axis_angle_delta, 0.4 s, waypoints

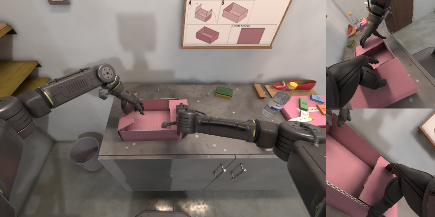R 520 -59 883, 10 0 -99, 99 -2 10, 81, tips 14 -31 89, 17 110 90, 3 112 90, -11 111 87, -26 105 70. L 520 163 938, -24 15 -96, -15 97 19, 29, tips 12 -31 104, 19 -100 99, 2 -47 103, -12 -102 97, -29 -100 77. Base. Head 2 51. Camera 123 3 1467, 63 2 -78, 3 -100 0

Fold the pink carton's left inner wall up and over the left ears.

right position: 0.1 -0.1 -1.5; rotation: -0.20 0.74 -0.65 0.4; thumb: 0.2 0.9 0.6; index: 0.0 0.0 0.0; middle: 0.1 -1.6 0.7; ring: 0.0 0.0 0.0; little: 0.0 0.0 0.0
left position: 0.2 0.0 -0.3; rotation: -0.90 -0.09 0.42 0.5; gripper: 8.1; thumb: -0.1 6.3 -1.4; index: -0.2 -1.2 -1.1; middle: 0.1 -6.2 -1.2; ring: 0.1 -0.9 -1.0; little: 0.3 -0.6 -0.7
base: 0.0 0.0 0.0
head: 0.0 -0.1
